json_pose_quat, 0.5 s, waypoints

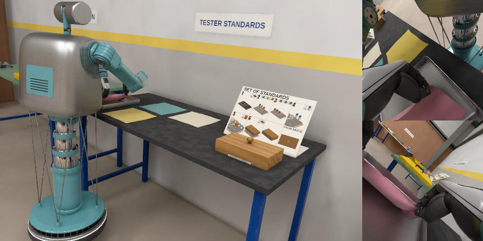R 599 -27 71, 12 33 -94, 33 88 35, 0, tips 16 35 124, 22 47 125, 4 45 124. L 403 32 66, 11 30 -95, 36 88 32, 0, tips 17 -35 123, 21 -50 124, 4 -45 125. Base. Camera -1222 -1170 548, 89 33 -30, 37 -93 8
{"right": {"position": [0.599, -0.027, 0.071], "rotation": [0.032, 0.175, 0.969, 0.174], "gripper": 0.000, "thumb": [0.016, 0.035, 0.124], "index": [0.022, 0.047, 0.125], "middle": [0.004, 0.045, 0.124]}, "left": {"position": [0.403, 0.032, 0.066], "rotation": [0.025, 0.191, 0.968, 0.161], "gripper": 0.000, "thumb": [0.017, -0.035, 0.123], "index": [0.021, -0.050, 0.124], "middle": [0.004, -0.045, 0.125]}, "base": [0.000, 0.000, 0.000]}

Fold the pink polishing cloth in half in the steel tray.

{"right": {"position": [0.608, -0.012, 0.097], "rotation": [0.034, 0.175, 0.964, 0.195], "thumb": [0.018, 0.059, 0.114], "index": [0.018, 0.030, 0.116], "middle": [0.005, 0.038, 0.120]}, "left": {"position": [0.408, 0.050, 0.092], "rotation": [0.028, 0.191, 0.964, 0.182], "gripper": 0.001, "thumb": [0.018, -0.056, 0.115], "index": [0.020, -0.038, 0.118], "middle": [0.005, -0.039, 0.121]}}
